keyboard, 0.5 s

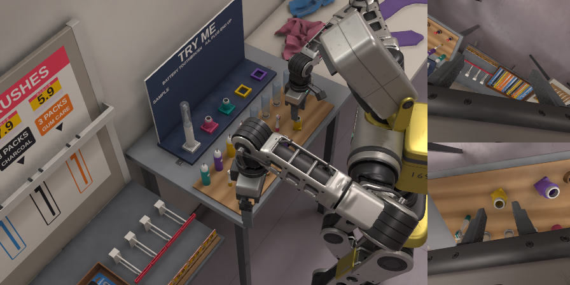R 167 1422 1273, 0 100 0, -52 0 -85, 44. L 6 1037 683, 0 100 0, -27 0 -96, 110. Base. Camera 1514, -6 77 63, 100 8 0

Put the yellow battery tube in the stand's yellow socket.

R> f9 s1
